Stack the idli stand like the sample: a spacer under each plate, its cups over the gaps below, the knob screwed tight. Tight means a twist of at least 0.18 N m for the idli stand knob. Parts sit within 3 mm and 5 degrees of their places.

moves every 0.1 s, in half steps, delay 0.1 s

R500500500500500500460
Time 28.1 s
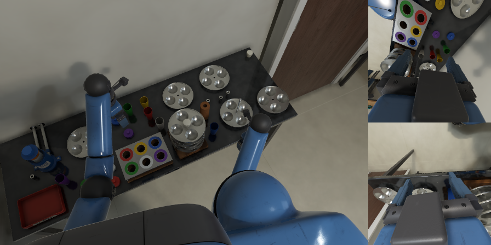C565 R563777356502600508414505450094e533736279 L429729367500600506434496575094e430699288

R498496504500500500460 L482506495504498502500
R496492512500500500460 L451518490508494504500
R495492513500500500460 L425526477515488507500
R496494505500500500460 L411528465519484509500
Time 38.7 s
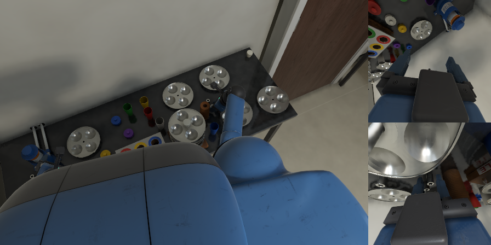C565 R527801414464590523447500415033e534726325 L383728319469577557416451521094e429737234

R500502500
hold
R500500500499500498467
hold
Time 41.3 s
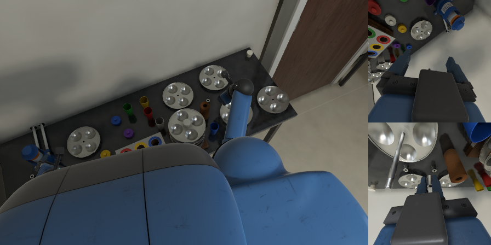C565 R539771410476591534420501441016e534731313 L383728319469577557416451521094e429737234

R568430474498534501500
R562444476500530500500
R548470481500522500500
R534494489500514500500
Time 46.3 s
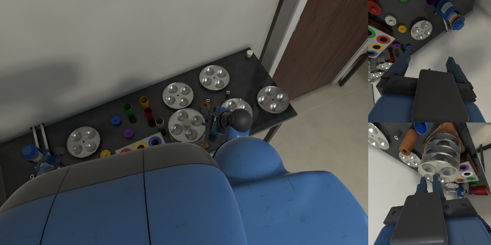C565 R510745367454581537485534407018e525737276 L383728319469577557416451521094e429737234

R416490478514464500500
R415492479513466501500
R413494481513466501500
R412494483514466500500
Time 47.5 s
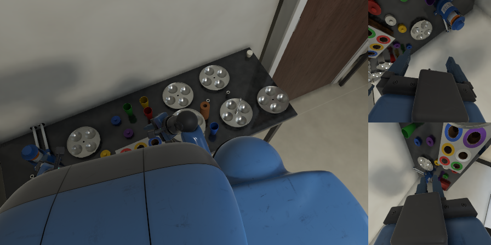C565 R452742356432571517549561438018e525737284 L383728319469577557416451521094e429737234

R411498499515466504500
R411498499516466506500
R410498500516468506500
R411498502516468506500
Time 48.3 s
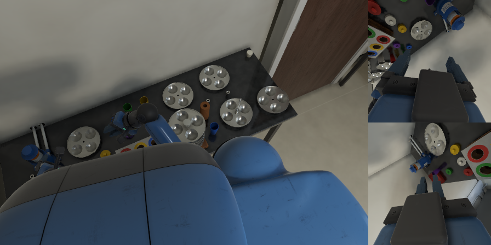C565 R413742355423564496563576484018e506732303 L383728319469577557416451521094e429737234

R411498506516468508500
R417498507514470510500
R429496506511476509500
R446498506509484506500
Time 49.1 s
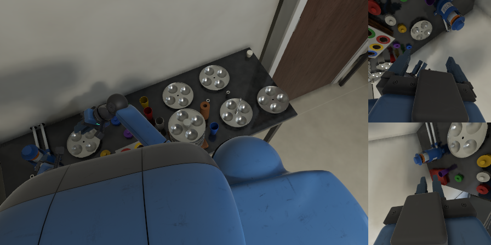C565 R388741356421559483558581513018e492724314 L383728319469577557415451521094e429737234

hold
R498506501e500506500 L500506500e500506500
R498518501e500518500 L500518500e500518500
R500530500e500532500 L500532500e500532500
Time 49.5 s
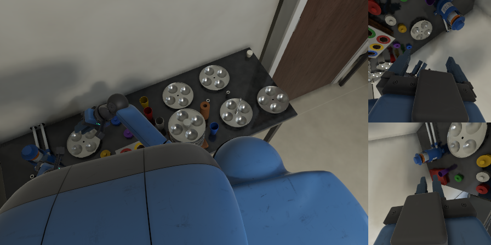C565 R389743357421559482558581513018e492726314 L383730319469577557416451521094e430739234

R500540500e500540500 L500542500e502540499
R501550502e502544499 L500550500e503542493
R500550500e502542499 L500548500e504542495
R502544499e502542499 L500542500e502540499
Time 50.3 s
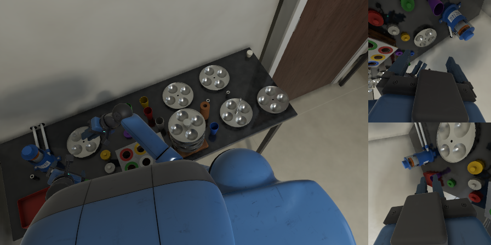C565 R389761357421559482558581513018e492744314 L383749319469577557416451521094e430756232

R500540500e500540500 L500538500e500540500
R500538500e500540500 L500536500e498540501
R500538500e500540500 L500538500e498540501
R500536500e500540500 L500538500e498540501
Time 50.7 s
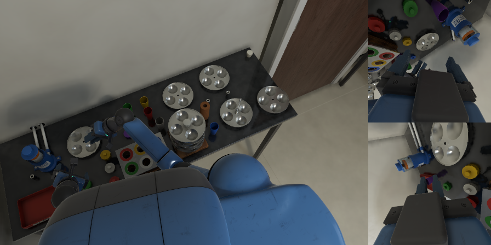C565 R389770357421559482558581513018e492753314 L383757319469577557416451521094e430765232

R500538500e500540500 L500538500e498540501
R500536500e500540500 L500536500e500540503
R500528500e498540501 L500528500e496540508
R500514500e498526501 L500516500e496528508
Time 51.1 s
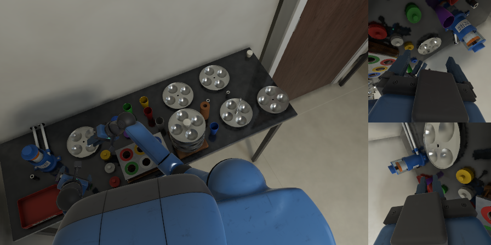C565 R389778357421559482558581513018e492761314 L383766319469577557415451521094e430774233

hold
hold
hold
L500500497
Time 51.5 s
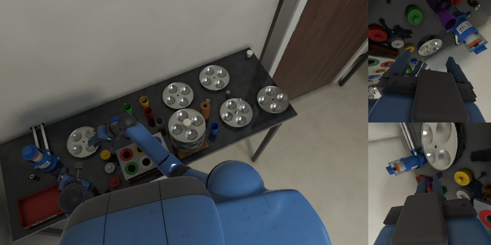C565 R389779357421559482558581513018e492763314 L383767320469576557416451521094e429775234

hold
R504506512
R510516539
R515526560
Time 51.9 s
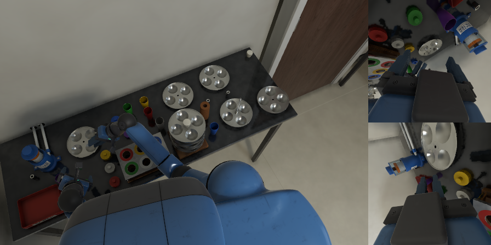C565 R389780359421559482558581513018e492762316 L383767319469577557415451521094e429775234

R516534567
R514536558
R512532538
R510526517
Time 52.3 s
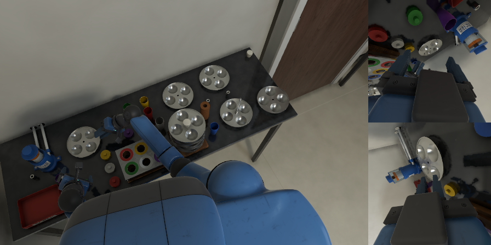C565 R392788372421559482557581513018e491758322 L383767319469577557416451521094e429775234

R505516507
R501508502
hold
hold
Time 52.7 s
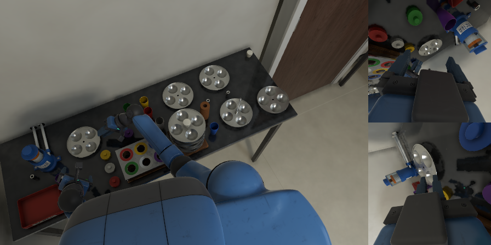C565 R393791373421559482558581513018e491758323 L383767319469577557416451521094e429775234

R499518498
R497536495
R493542493500502500500
R485538493
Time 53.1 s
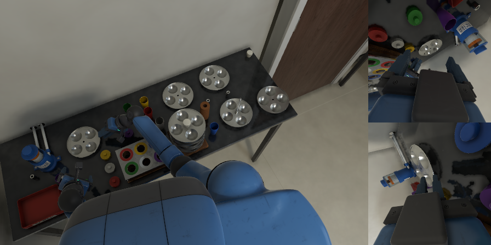C565 R393796373421559482558581513018e491758323 L383767319469577557416451521094e429775234

R479528495500502500500
R477514495
R479506495
R482504495
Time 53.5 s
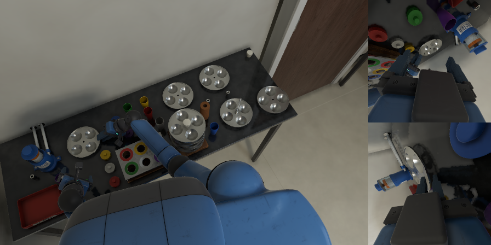C565 R388801372421559484558581512017e488756323 L384767319469576557416451521094e429775234

R488504496500500500482
hold
hold
hold
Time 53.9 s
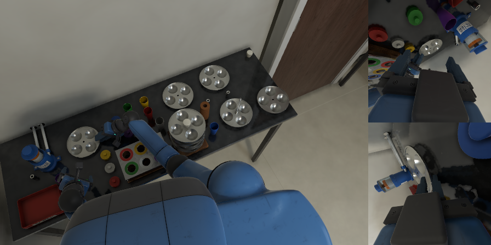C565 R387801371421559483558581512007e487756323 L383767319469577557416451521094e429775234

hold
hold
hold
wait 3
R500488500499500508500
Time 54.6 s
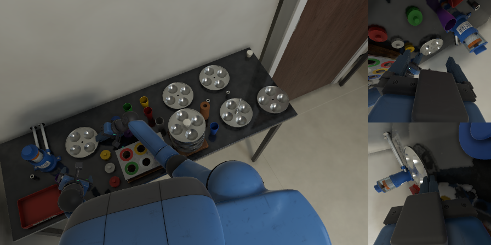C565 R386801371421559483557581512005e487756323 L383767319469577557416451521094e429775234

R500476500497500517500
R500462500496500525500
R499454498493500532500
R499448498494500536500
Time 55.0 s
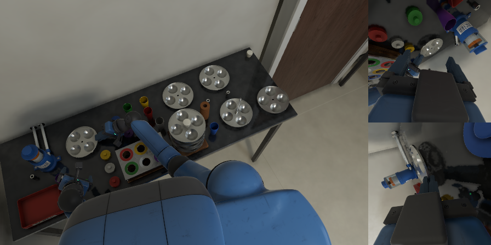C565 R386796371414547482546588509005e490758322 L383767319469577557415451521094e429775234

R500448500492500537500
R498446501492500537500
R499444498493500535500
R497436492496500522500
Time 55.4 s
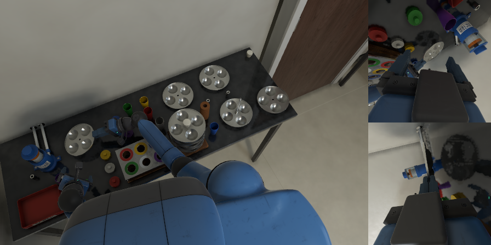C565 R386783371404518480517598503005e493759322 L383767319469577557416451521094e429775234

R495422486
R497406485500506503500
R505396487500514503500
R522394489500518503500
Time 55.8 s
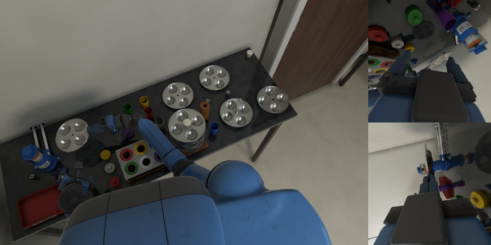C565 R386766369402514483514599502005e496763317 L383767319469577557415451521094e429775234

R538396495499520506500
R554404501499520506500
R569414505501520504500
R582428508501520504500
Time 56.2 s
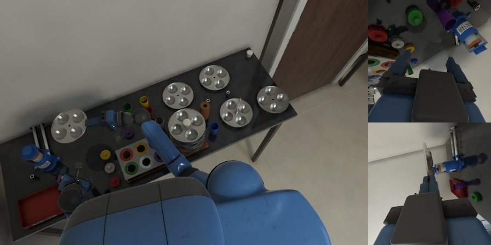C565 R395745368401513499513599500005e502767311 L383767319469577557415451521094e429775234

R592442509501520504500
R599454511500520503500
R604464512500520503500
R608474514501520504500
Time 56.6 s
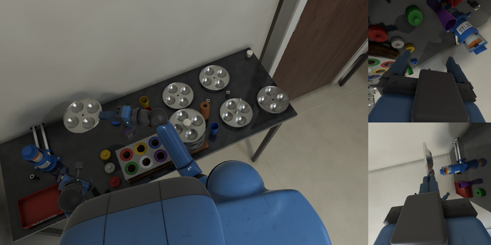C565 R416733371402511514511599498005e511771305 L383767319469577557415451521094e429775234

R608482514502520503500
R608488514502520503500
R611492515500520503500
R611496515500520503500
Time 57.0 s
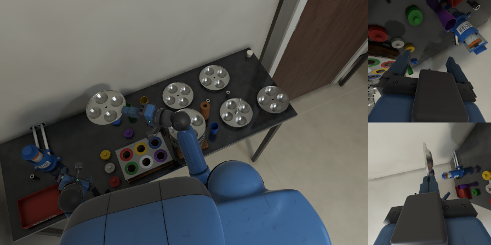C565 R440729374405509529508600497005e520774297 L383767319469577557415451521094e429775234

R611500515502520503500
R612502516502520503500
R612504516501520502500
R612506516501520502500
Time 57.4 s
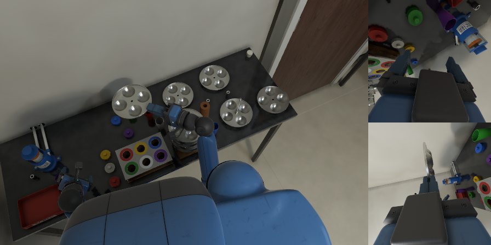C565 R468729377411507545506600496005e525775288 L383767319469577557415451521094e429775234

R612508516502522503500
R612510516504522502500
R611514515504520502500
R612516516501520502500
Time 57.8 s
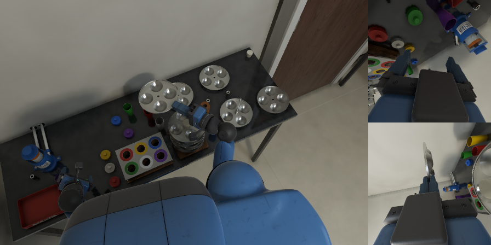C565 R489731380418506557505600497005e526775282 L383767319469577557415451521094e429775234

R612518516501522502500
R612518516502522503500
R612520514502520503500
R612524514503520500500
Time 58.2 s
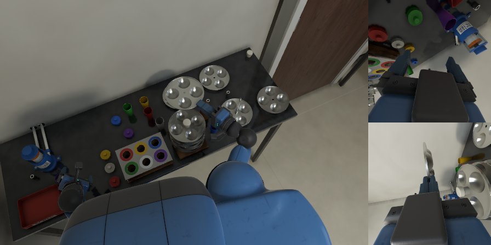C565 R513735383428504569502600497005e526775282 L383767319469577557415451521094e429775234

R612526514503522500500
R612530514502522503500
R610534513502520503500
R609542512503520500500
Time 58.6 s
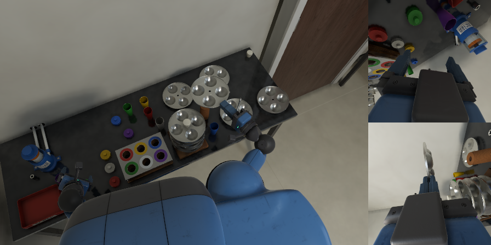C565 R537741386440502580501600498005e528775284 L383767319469577557416451521094e429775234

R606548511503522500500
R592552509504520502500
R575554506503518500500 L500500500
R551550503502512499500
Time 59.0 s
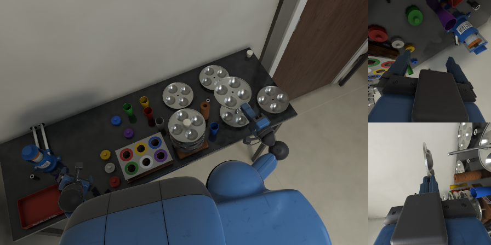C565 R560753388453500589500600500005e529775285 L383767319469577557416451521094e429775234

R528540502501506502500
R511524502
R503512500500502500500
hold
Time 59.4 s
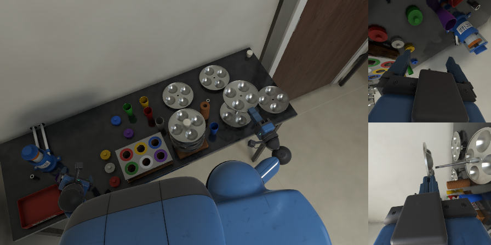C565 R564759388456500590500600500005e529775285 L383767319469577557416451521094e429775234

R499502498
hold
hold
R502504499
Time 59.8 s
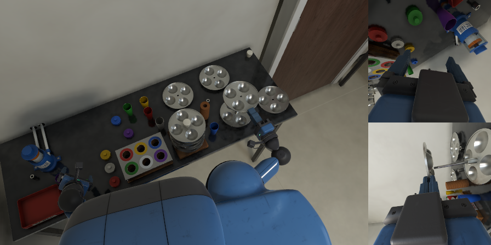C565 R564760388456500590500600500005e529775285 L383767319469577557416451521094e429775234

R500510497
R500512497
R502510499
R500508500
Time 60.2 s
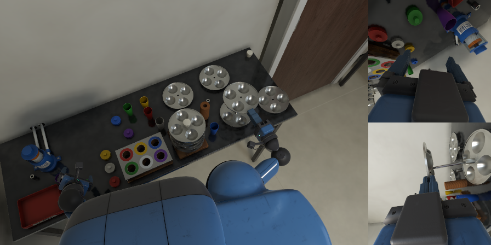C565 R564762388456500590500600500005e529775285 L383767319469577557416451521094e429775234

R500506500
R498506501
R498504501
R499502498
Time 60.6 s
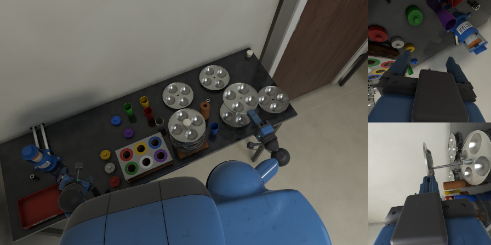C565 R564764388456500590500600500005e529775284 L383767319469577557416451521094e429775234

hold
R500500497
R500500497
R502502499
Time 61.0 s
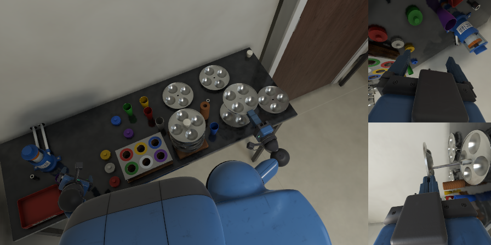C565 R564764388456500590500600500005e528775284 L383767319469577557416451521094e429775234

hold
R500504500
R498506501
R498504501
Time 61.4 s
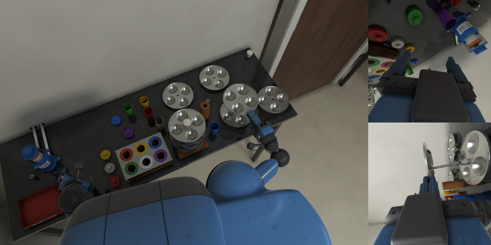C565 R564765388456500590500600500005e528775284 L383767319469577557416451521094e429775234

hold
hold
R500516500
R500534500
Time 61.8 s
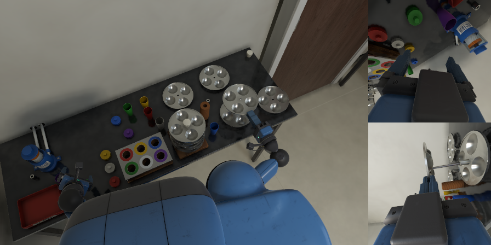C565 R564766388456500590500600500005e528775284 L383767319469577557416451521094e429775234

R500548500
R500556500
R500562500
R500560500
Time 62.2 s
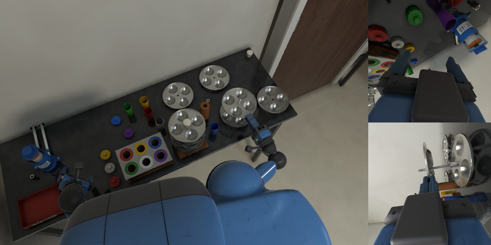C565 R564777388456500590500600500005e528775284 L383767319469577557416451521094e429775234

R500554500
R500544500
R500532500
R500522500500500500510
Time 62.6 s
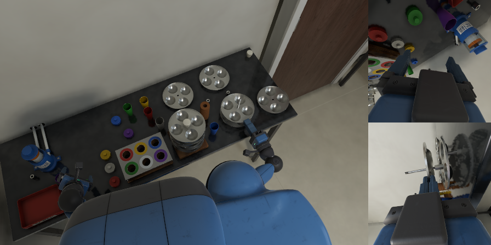C565 R564788388456500590500600500005e529775285 L383767319469577557416451521094e429775234

R500512500500500500509
hold
hold
hold
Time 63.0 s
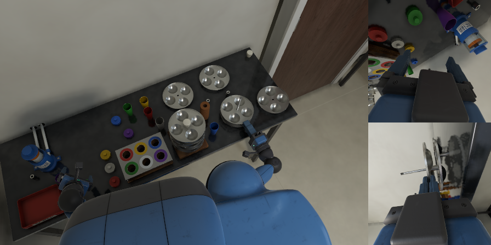C565 R564791388456500590500600500014e529775285 L383767319469577557416451521094e429775234

hold
R500498497
R504498492
R506500488
R507500483
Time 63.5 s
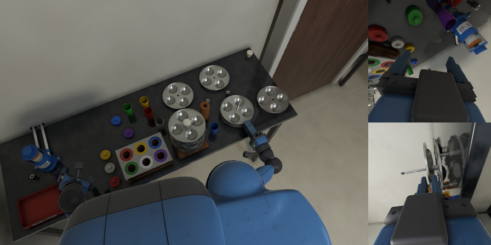C565 R565791387456500590500600500014e529775285 L383767319469577557416451521094e429775234

R508500480
R505500487
R502500496
hold
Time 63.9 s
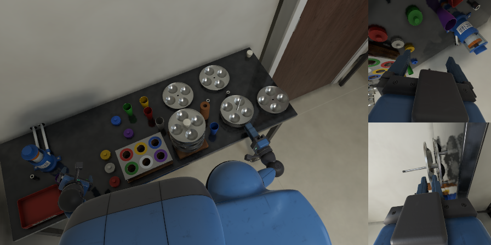C565 R566791384456500590500600500014e528775284 L383767319469577557416451521094e429775234

hold
R510476490499502496500 L467502501504492495460
R521454485500504490500 L432506504508486487460
R523454494499508478500 L409514506509480481460
R517466507498510470500 L400522507512474479500
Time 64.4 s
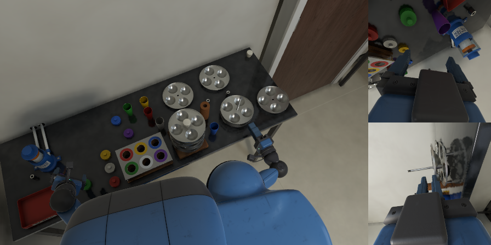C565 R569784382459504591508600499014e528775283 L371768320471577557410458511094e426775238

R514474517497512465500 L396526509514472478500
R513478522496512463500 L396528509513472476460
R516480526493510463500 L399530510513472476464
R514482527493510463500 L399532513513472476500
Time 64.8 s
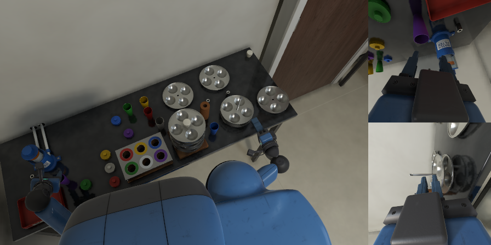C565 R573779387470517594535594494014e527775283 L348775322472576559404475488054e416773244

R514482530492508464500 L398532515511472478500
R514484530490508465500 L402534518511474478500
R515484531489508464500 L408540519512474479500
R511484529489506464500 L417544517511476480500
